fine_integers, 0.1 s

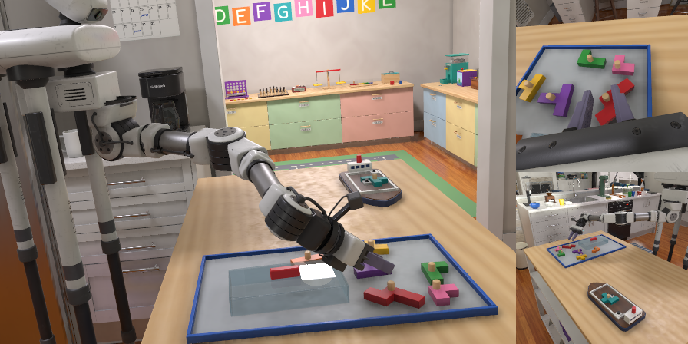R 834 -464 83, 76 28 -59, 35 -94 0, 30. Base. Camera 639 -1359 525, -2 97 -26, 100 0 -9
83386,-46371,8263,-26255,-4724,-13402,2961,0,0,0

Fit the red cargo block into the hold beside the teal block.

83371,-46321,8043,-26267,-4724,-13408,2961,-8,-9,0
